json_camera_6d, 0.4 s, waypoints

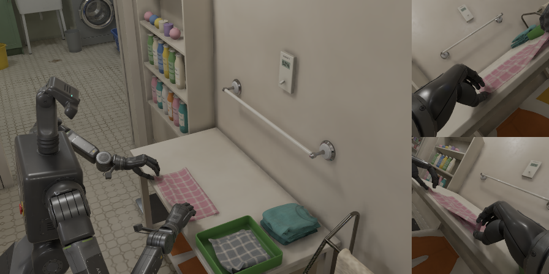R -89 298 1613, 21 26 94, 33 -93 19, 20, tips 15 29 125, 21 64 125, 4 64 125, -13 64 122, -27 66 110. L -222 165 1857, 70 61 38, -71 63 31, 14, tips 16 -32 124, 21 -61 125, 4 -61 125, -13 -62 121, -28 -63 109. Base. Camera 1841, -2 -86 -50
{"right": {"position": [-0.089, 0.298, 1.613], "rotation": [-0.921, -0.271, 0.281, 0.329, -0.926, 0.186], "gripper": 0.020, "thumb": [0.015, 0.029, 0.125], "index": [0.021, 0.064, 0.125], "middle": [0.004, 0.064, 0.125], "ring": [-0.013, 0.064, 0.122], "little": [-0.027, 0.066, 0.110]}, "left": {"position": [-0.222, 0.165, 1.857], "rotation": [0.050, 0.481, -0.875, -0.713, 0.631, 0.306], "gripper": 0.014, "thumb": [0.016, -0.032, 0.124], "index": [0.021, -0.061, 0.125], "middle": [0.004, -0.061, 0.125], "ring": [-0.013, -0.062, 0.121], "little": [-0.028, -0.063, 0.109]}, "base": [0.000, 0.000, 0.000]}

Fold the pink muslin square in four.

{"right": {"position": [-0.103, 0.301, 1.599], "rotation": [-0.921, -0.271, 0.281, 0.329, -0.926, 0.187], "gripper": 0.025, "thumb": [0.015, 0.027, 0.124], "index": [0.021, 0.067, 0.125], "middle": [0.004, 0.067, 0.125], "ring": [-0.013, 0.067, 0.122], "little": [-0.027, 0.070, 0.110]}, "left": {"position": [-0.242, 0.161, 1.853], "rotation": [0.050, 0.481, -0.875, -0.713, 0.631, 0.306], "gripper": 0.026, "thumb": [0.015, -0.026, 0.124], "index": [0.021, -0.067, 0.125], "middle": [0.004, -0.067, 0.125], "ring": [-0.013, -0.068, 0.121], "little": [-0.028, -0.070, 0.109]}, "base": [0.000, 0.000, 0.000]}
